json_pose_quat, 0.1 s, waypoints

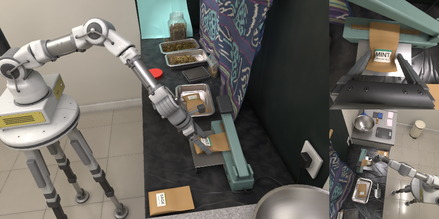R 694 -222 72, 54 -1 -84, -1 -100 0, 80. Camera 545 -879 798, 1 78 -63, 99 -9 -10
{"arm": {"position": [0.694, -0.222, 0.072], "rotation": [0.004, 0.959, -0.005, 0.282], "gripper": 0.080}}

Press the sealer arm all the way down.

{"arm": {"position": [0.695, -0.222, 0.071], "rotation": [0.005, 0.959, -0.004, 0.282], "gripper": 0.079}}
